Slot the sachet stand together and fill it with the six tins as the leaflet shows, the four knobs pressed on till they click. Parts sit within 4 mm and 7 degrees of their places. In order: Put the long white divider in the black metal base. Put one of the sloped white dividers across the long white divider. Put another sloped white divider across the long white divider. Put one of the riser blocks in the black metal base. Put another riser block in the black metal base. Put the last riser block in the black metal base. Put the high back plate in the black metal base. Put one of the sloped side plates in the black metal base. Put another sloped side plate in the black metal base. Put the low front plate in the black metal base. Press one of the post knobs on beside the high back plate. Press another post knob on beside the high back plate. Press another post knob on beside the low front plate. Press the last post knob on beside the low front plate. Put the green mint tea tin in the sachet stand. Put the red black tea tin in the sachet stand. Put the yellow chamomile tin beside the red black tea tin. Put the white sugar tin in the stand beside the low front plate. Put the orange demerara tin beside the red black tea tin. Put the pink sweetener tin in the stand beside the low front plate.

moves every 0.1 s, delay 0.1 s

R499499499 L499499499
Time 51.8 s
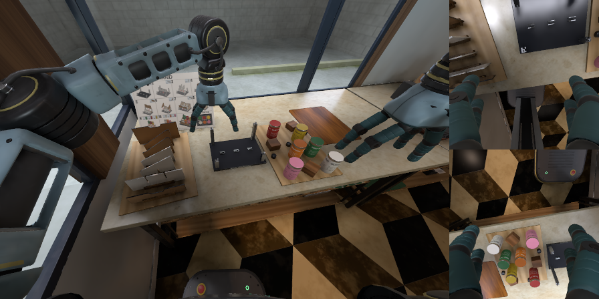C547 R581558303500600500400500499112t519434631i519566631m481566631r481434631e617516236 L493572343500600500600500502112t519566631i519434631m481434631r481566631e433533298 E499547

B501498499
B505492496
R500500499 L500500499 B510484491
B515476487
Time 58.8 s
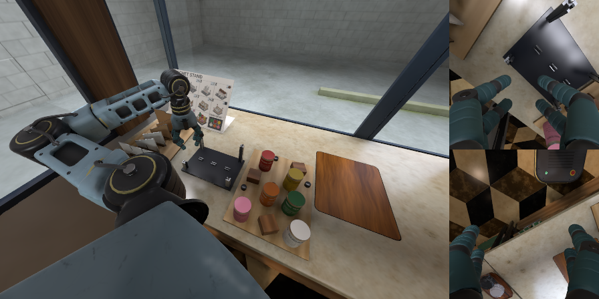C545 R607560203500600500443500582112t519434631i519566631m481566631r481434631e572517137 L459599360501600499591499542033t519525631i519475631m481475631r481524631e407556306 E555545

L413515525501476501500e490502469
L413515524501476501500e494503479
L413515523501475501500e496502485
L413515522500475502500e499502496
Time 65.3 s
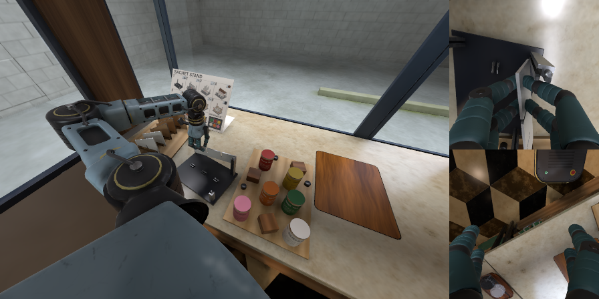C545 R607559203500600500443500582112t519434631i519566631m481566631r481434631e571516136 L473619371498600500542501591000t519504629i519491632m481493632r481507630e416554322 E555545

Li500534479m500531479r500472482
hold
hold
hold
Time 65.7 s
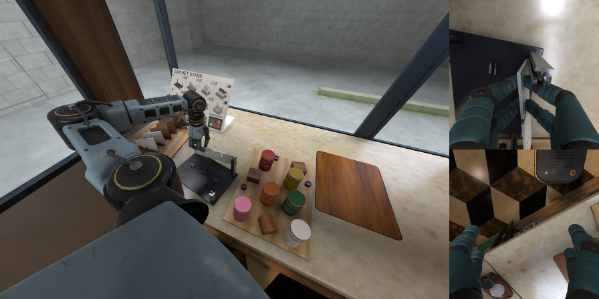C545 R607559203500600500443500582112t519434631i519566631m481566631r481434631e572516137 L474619372499600500542501591000t519504629i519491632m481493632r481507630e416554323 E555545

L499500500
hold
L498500499
L499500499
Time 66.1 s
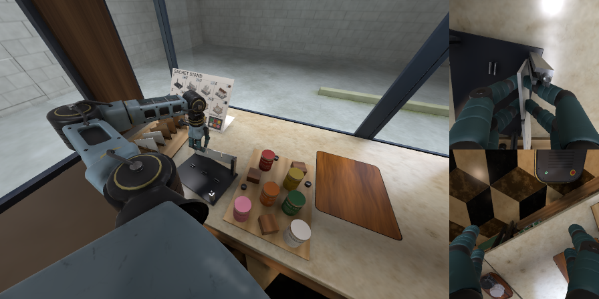C545 R607559203500600500443500582112t519434631i519566631m481566631r481434631e572516137 L473619371499600500542501591000t519504629i519491632m481493632r481507630e416554322 E555545

hold
Lt500481488i500533479
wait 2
L499486496
L499471493
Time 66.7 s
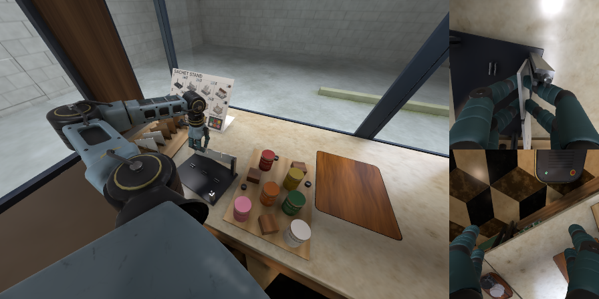C545 R607559203500600500443500582112t519434631i519566631m481566631r481434631e572516137 L473618371499600500542501591000t519504629i519491632m481493632r481507630e416554322 E555545

L499453493
L499442495e499501499
L497435495499502501500e502502503
Re500499500 L494437492497505501500e503498504
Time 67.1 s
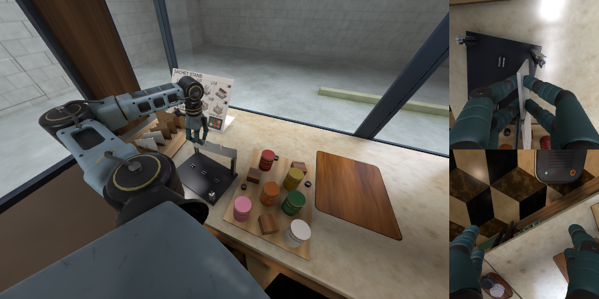C545 R607559203500600500443500582112t519434631i519566631m481566631r481434631e572516137 L473601370499600500543500590000t519504629i519491632m481493632r481507630e415554321 E555545

L482457480492513503500e497488494
L472485470489521505500e489479482
L473518471489520506500e488478480
L481542479492514504500
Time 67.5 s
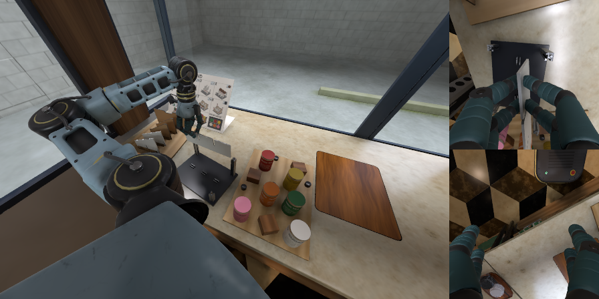C545 R607559203500600500443500582112t519434631i519566631m481566631r481434631e572516137 L466594362494599492558510581000t519504629i519491632m481493632r481507630e412549317 E555545

L490557489
L495562495498503501500
L498555498
L499543498t500480488i500532480r500473483e502503504
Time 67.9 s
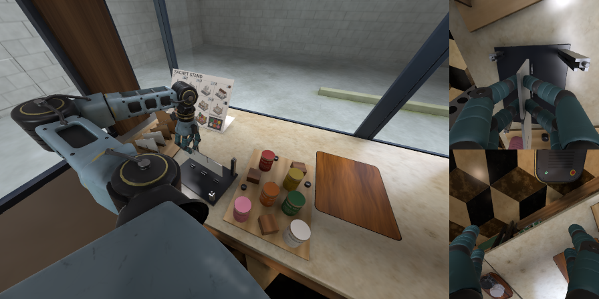C545 R607559203500600500443500582112t519434631i519566631m481566631r481434631e572516136 L464613360491599488563515576000t519504629i519491632m481493632r481507630e412547316 E555545

L499526498
hold
hold
hold
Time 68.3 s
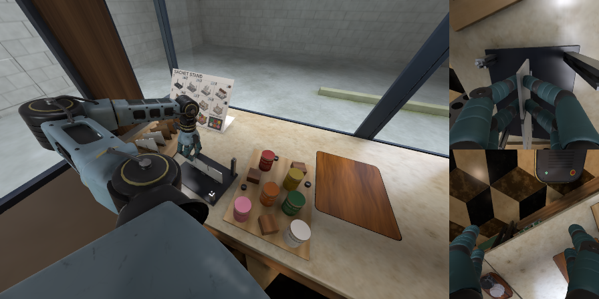C545 R607559203500600500443500582112t519434631i519566631m481566631r481434631e572516137 L463620359491599488563515576000t519504629i519491632m481493632r481507630e413548317 E555545

hold
L500500499
L501501500499500501500
L503503500498500501500t499480487m500531480
R500500499 L503504500498500501500
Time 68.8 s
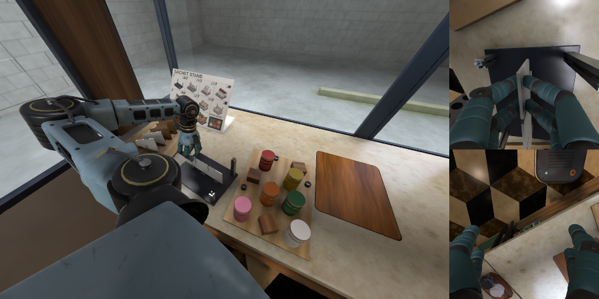C545 R607559203500600500443500582112t519434631i519566631m481566631r481434631e572516137 L464620360490599487563516576000t519504629i519491632m481493632r481507630e413548318 E555545

L502505500498500501500
L500506499
L499506499
L499506499
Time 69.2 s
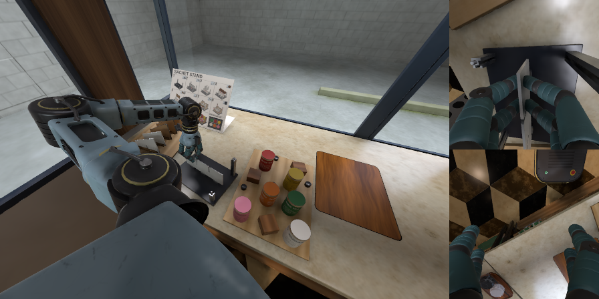C545 R607559203500600500443500582112t519434631i519566631m481566631r481434631e572516137 L464623360490598486563518576000t519504629i519491632m481493632r481507630e414548319 E555545

L500505499
L500504499
hold
Lt500479486i499532481
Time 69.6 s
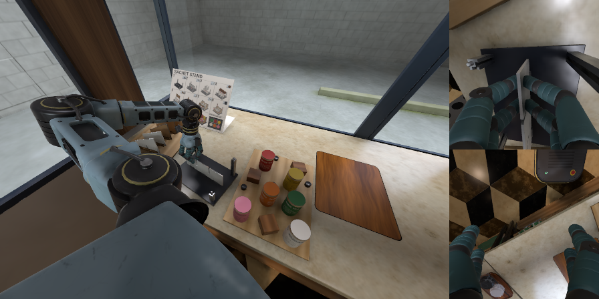C545 R607559203500600500443500582112t519434631i519566631m481566631r481434631e572516137 L464624360489598486563518576000t519504629i519491632m481493632r481507630e415548320 E555545

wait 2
L500500500t500489494i500517492m500517492r500486493
Lt499500500i500501500m500501500r500501500
Lt500502500i500498500m500498500r500502500
L499497499t500504500i500496500m500496500r500504500
L499487499t500511501i500490499m500488499r500510500
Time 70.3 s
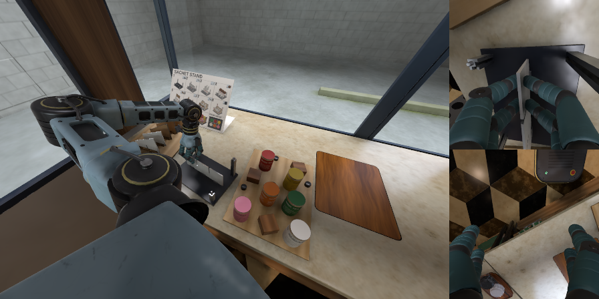C545 R607559203500600500443500582112t519434631i519566631m481566631r481434631e572516137 L464624360490598486563518576001t519506630i519488633m481491633r481509631e415548320 E555545

L498473500t500520501i500484498m500482498r500518500
L490457504501499500500t500515501i500488498m500486498r500513500
L477449509502497499500i500494499m500493499r500508500e490498483
L458454517503494498500e487499477
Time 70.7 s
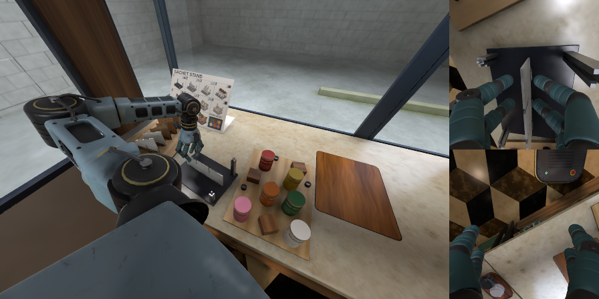C545 R607559203500600500443500582112t519434631i519566631m481566631r481434631e572516137 L462614360490599486562517576032t519524631i519475631m481476631r481523631e412547316 E555545

L441465525503492498500e487500476
L430478530504490498500
L425486532504489498500
L423494532505489498500
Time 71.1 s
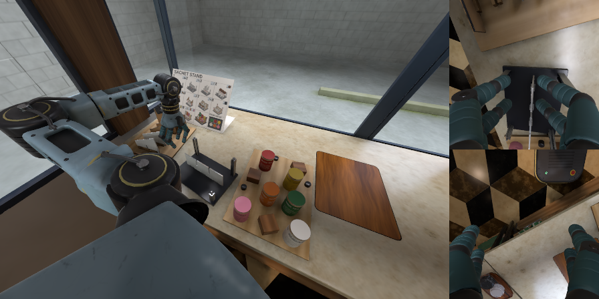C545 R607559203500600500443500582112t519434631i519566631m481566631r481434631e572516137 L444603369494599489555512583033t519524631i519475631m481475631r481524631e409547309 E555545

L423501532506489498500e497503494
L423509532506489499500e500508501
L425516532506490499500
L429519530506490499500
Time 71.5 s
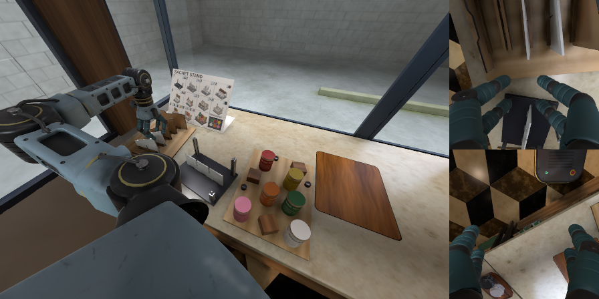C545 R607559203500600500443500582112t519434631i519566631m481566631r481434631e572517137 L419604381499600494544506589033t519524631i519475631m481475631r481524631e409549309 E555545

L436520527505491500500
L452521519504493501500
L470522512504496501500
L484516505
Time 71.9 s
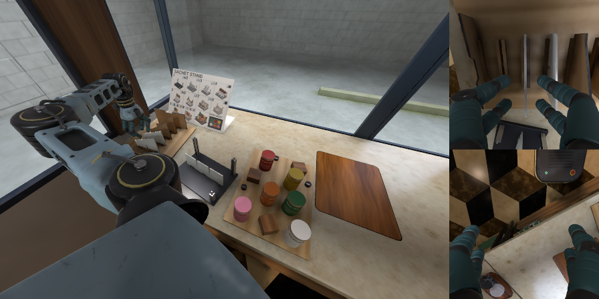C545 R607559203500600500443500582112t519434631i519566631m481566631r481434631e572516136 L400611389501600498536502593033t519524631i519475631m481475631r481524631e412551315 E555545

hold
hold
hold
L500500500500500501500
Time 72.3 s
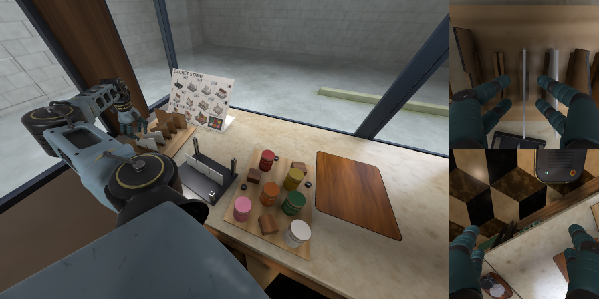C545 R607559203500600500443500582112t519434631i519566631m481566631r481434631e572516137 L397614390501600500535500594033t519524631i519475631m481475631r481524631e412552315 E555545

hold
hold
L500499499
hold
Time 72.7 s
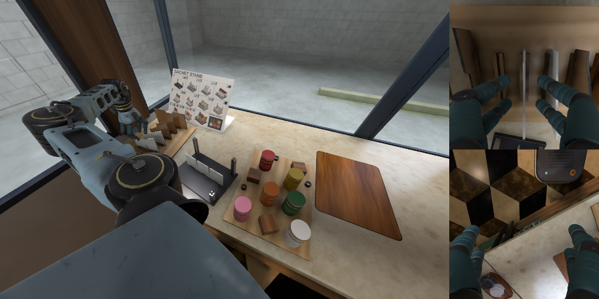C545 R607559203500600500443500582112t519434631i519566631m481566631r481434631e572516137 L397614390500600500535500594033t519524631i519475631m481475631r481524631e412552316 E555545

hold
L501498498
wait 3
L506508497t500496500i500505500m500505500r500496500
L511517496
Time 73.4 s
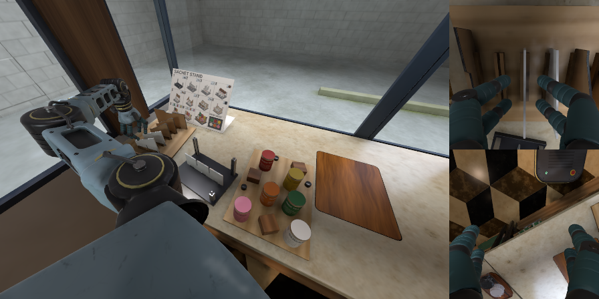C545 R607559203500600500443500582112t519434631i519566631m481566631r481434631e572516137 L398614390500600500535500594033t519524631i519475631m481475631r481524631e412552315 E555545

L512524495500499499500t500496500i500505500r500496500
L510525496t500496500i500505500m500505500r500496500e498509498
L506521497t500496500i500505500m500505500r500496500
L503514498t500496500i500505500r500496500
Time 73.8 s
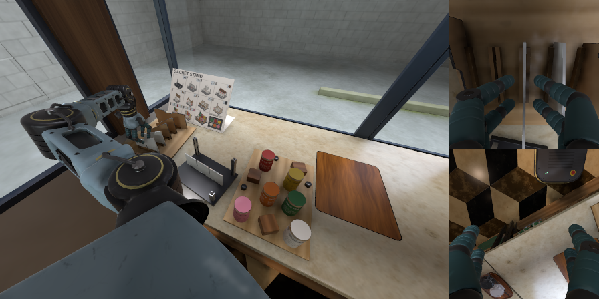C545 R607559203500600500443500582112t519434631i519566631m481566631r481434631e572516137 L401622389500600500534500594021t519519631i519481631m481481631r481520631e411554314 E555545

L501507499t500496500i500505500m500505500r500496500
Lt500496500i500505500m500505500r500496500
Lt500496500i500505500r500496500
L500500499t500496500i500505500m500505500r500496500
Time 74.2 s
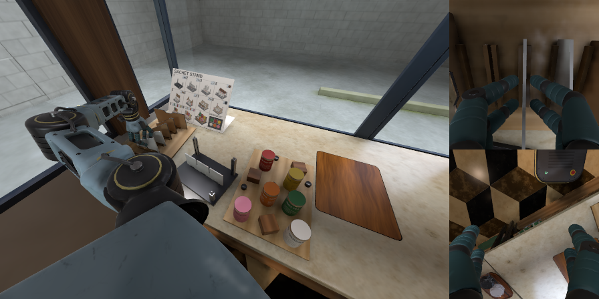C545 R607559203500600500443500582112t519434631i519566631m481566631r481434631e572516137 L401625389500600500534500594011t519514631i519487631m481486631r481515631e411554315 E555545

Lt500496500i500505500m500505500r500496500
Lt500496500i500505500r500496500
Lt500496500i500505500m500505500r500496500
Lt500501500i500501499m500505500r500496500
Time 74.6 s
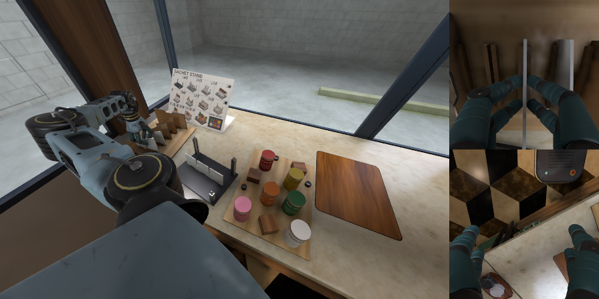C545 R607559203500600500443500582112t519434631i519566631m481566631r481434631e572516137 L401625389501600500534500594002t519510631i519492632m481491631r481511631e411554315 E555545

Li500500499m500499500r500496500
Lt500495498i500509496m500507497r500494497
Lt500486494i500520490m500518490r500482491
Lt500480490i500530482m500529482r500473483
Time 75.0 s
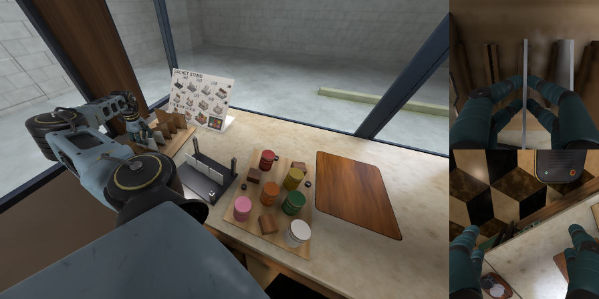C545 R607559203500600500443500582112t519434631i519566631m481566631r481434631e572516137 L401625389501600500534500594000t519509630i519493631m481493631r481508631e411554315 E555545

Lt500480489i500530480m500529480r500471481
Lm500528481
L501491499
L502478498501499500500r500472482
L512466493501494500500
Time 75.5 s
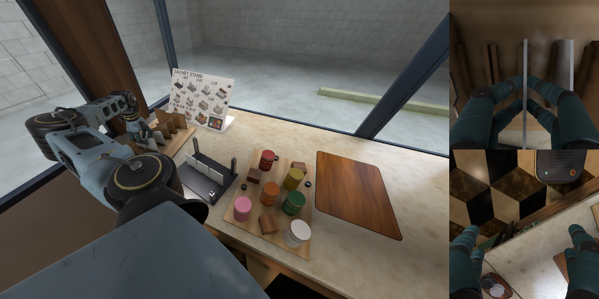C545 R607559203500600500443500582112t519434631i519566631m481566631r481434631e572516137 L402624389501600500534500594000t519508630i519494631m481494630r481508630e411554314 E555545

L529458484500485500500e490486480
L547456476500475500500e488486473
L559456469499469500500e489487472
L566459466499465499500
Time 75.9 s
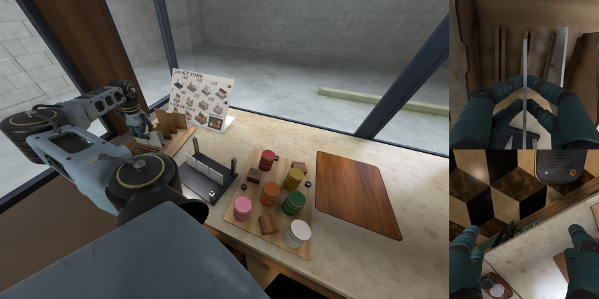C545 R607559203500600500443500582112t519434631i519566631m481566631r481434631e572516137 L412611384500600501516499599000t519508630i519494631m481494630r481508630e407549306 E555545

L570463463499463499500
L572468462499461499500
L574475461499460499500e499493494
L576482460499459499500e502496503
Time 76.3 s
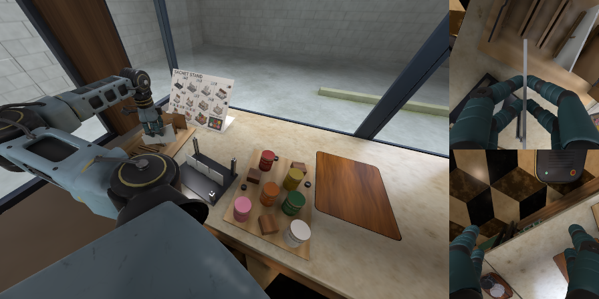C545 R607559203500600500443500582112t519434631i519566631m481566631r481434631e572516137 L435599372500600501474498596000t519508630i519494631m481494630r481508630e406545301 E555545

L577488460499459498500e504498510
L574498461499460498500
L567509464499464498500
L552519472499472498500
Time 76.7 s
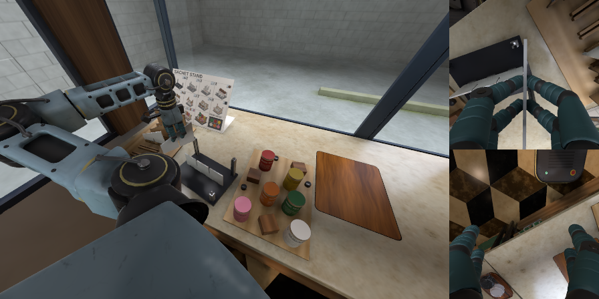C545 R607559203500600500443500582112t519434631i519566631m481566631r481434631e572516137 L460596360499600502433498574000t519508630i519494631m481494630r481508630e407543305 E555545

L532526482499483498500
L515525491
L505517496499497499500
hold
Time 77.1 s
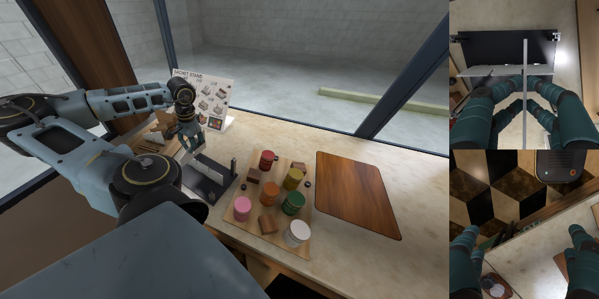C545 R607559203500600500443500582112t519434631i519566631m481566631r481434631e572516137 L470603354500600501420499560000t519508630i519494631m481494630r481508630e409543308 E555545

hold
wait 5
L499500500
hold
hold
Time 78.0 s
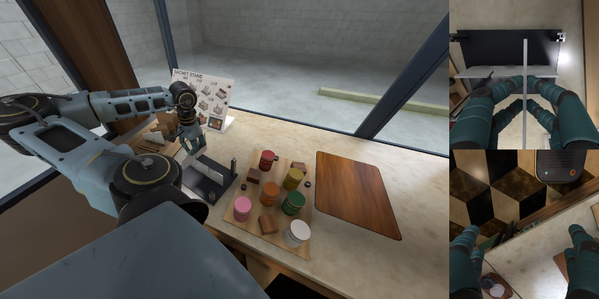C545 R607559203500600500443500582112t519434631i519566631m481566631r481434631e572516137 L470605354500600501420500560000t519508630i519494631m481494630r481508630e409543308 E555545

hold
L500509499500499500500
L500518499500498499500e500503501
L500524499e501505503
L500523500e501503503
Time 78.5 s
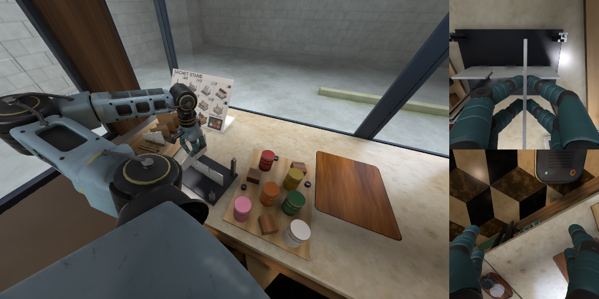C545 R607559203500600500443500582112t519434631i519566631m481566631r481434631e572516137 L471608354501600500419500559000t519508630i519494631m481494630r481508630e409543309 E555545

L500516500
hold
Li500530479m500527482
hold
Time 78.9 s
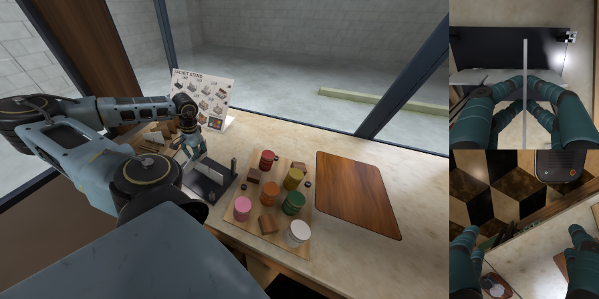C545 R607559203500600500443500582112t519434631i519566631m481566631r481434631e572516137 L471614354501600500419501558000t519508630i519494631m481494630r481508630e409544310 E555545

hold
L499501499
L499503499
L500505499
L500506499
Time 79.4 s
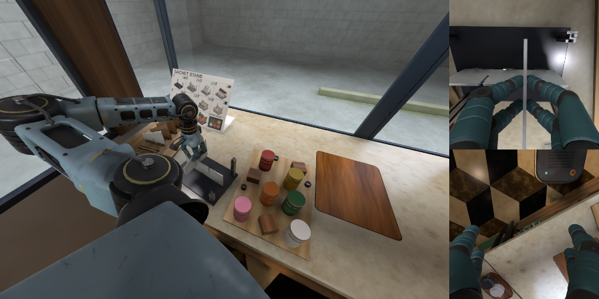C545 R607559203500600500443500582112t519434631i519566631m481566631r481434631e572516137 L471614354501600501419501558000t519508630i519494631m481494630r481508630e410543310 E555545

L500506499
L500506499
L500506499
L499507499
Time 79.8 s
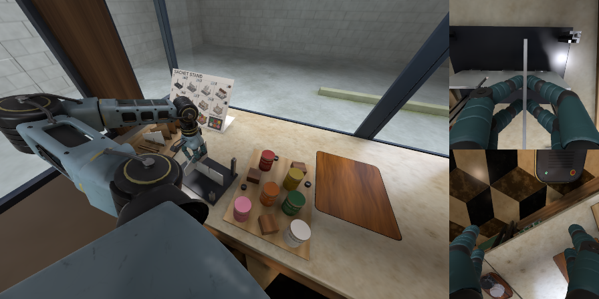C545 R607559203500600500443500582112t519434631i519566631m481566631r481434631e572516137 L471617354501600500419501558000t519508630i519494631m481494630r481508630e410543310 E555545

L499507499
L499507499
L500507499
L500506499
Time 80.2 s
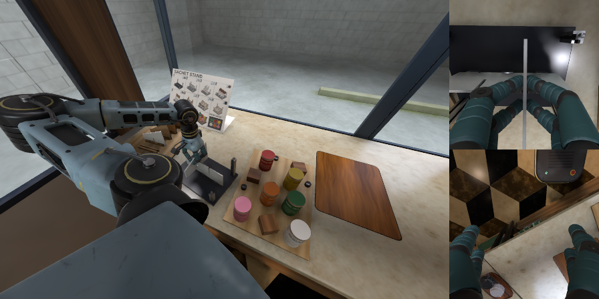C545 R607559203500600500443500582112t519434631i519566631m481566631r481434631e572516137 L471619354501600501419501558000t519508630i519494631m481494630r481508630e410543311 E555545

L500506499
L499506499
L499507499
L499507499
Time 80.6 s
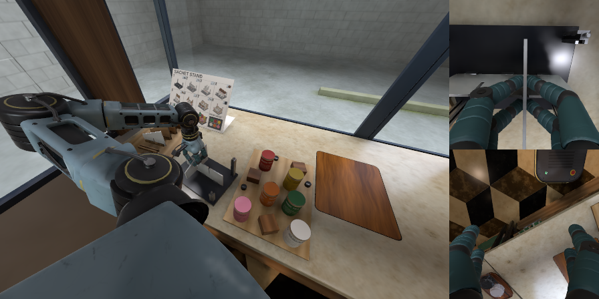C545 R607559203500600500443500582112t519434631i519566631m481566631r481434631e572516137 L471621354501600500419501558000t519508630i519494631m481494630r481508630e410543312 E555545

L500507499
L500506499
L500505499
hold
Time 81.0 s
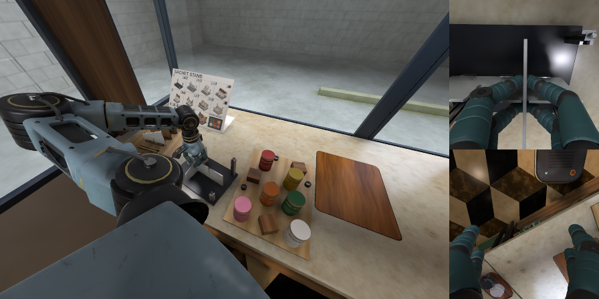C545 R607559203500600500443500582112t519434631i519566631m481566631r481434631e572516137 L471624354501600501419501558000t519508630i519494631m481494630r481508630e411543312 E555545

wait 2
Lt500490495i500517491m500514492r500485492
L499499500t500499500i500499500m500499500r500499500
Lt500502500i500498500m500498500r500502500
L499497499t500504500i500496500m500496500r500504500
L500487499t500511500i500489500m500489500r500511500
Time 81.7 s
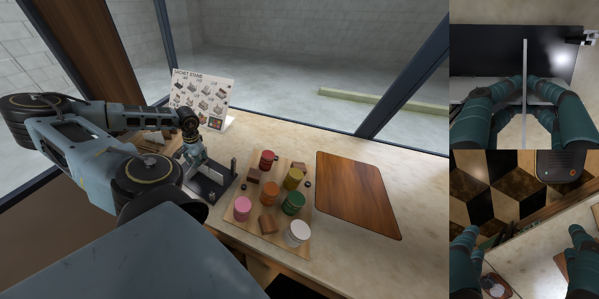C545 R607559203500600500443500582112t519434631i519566631m481566631r481434631e572516137 L471624354501600500419501558002t519510630i519491631m481491631r481510631e411543312 E555545

L498474500t500517500i500482500m500483500r500516500e496502492
L491459505500504500500t500512500i500486500m500487500r500512500e493502486
L481451513500510500500t500506500i500492500r500507500
L465456524500519500500
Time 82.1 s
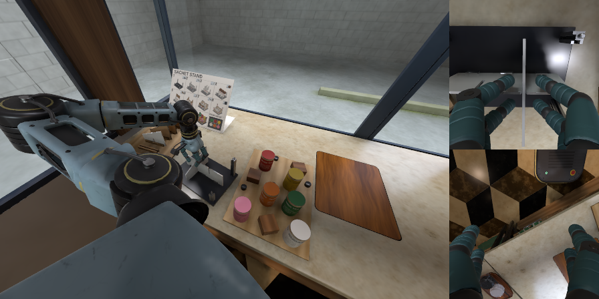C545 R607559203500600500443500582112t519434631i519566631m481566631r481434631e572516137 L469615355501600501420500560032t519525630i519477631m481477631r481523631e409544308 E555545

L450467535500527501500
L440477542500532501500e497502493
L436484545500535501500e499504499
L434490546500536501500e501506505
